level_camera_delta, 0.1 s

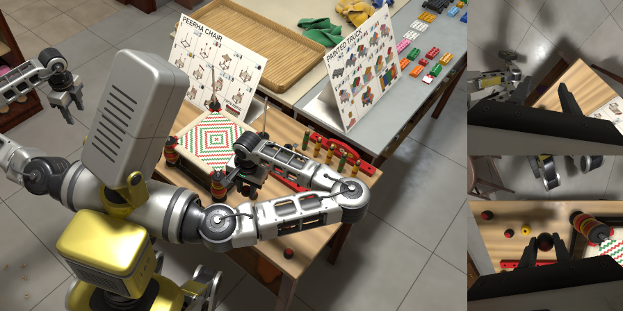R 40 1033 686, 1 100 0, -88 1 47, 31. L -501 957 928, 0 100 0, 27 0 96, 54. Base. Camera 1899, 0 78 62, 100 0 0

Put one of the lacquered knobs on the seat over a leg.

R457479523499473501492 L500500500500500500500 B500500500
